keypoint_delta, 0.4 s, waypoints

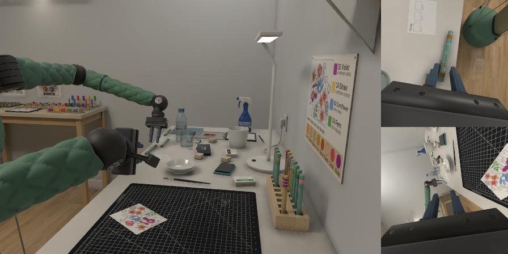R -143 252 782, 16 34 93, -5 94 -34, 28. L -188 414 1500, -11 87 -49, -97 0 23, 27. Base. Camera 457, 0 22 97, 100 0 0

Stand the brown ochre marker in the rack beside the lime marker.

R500500500 L501527499499499501499499501 B500500500
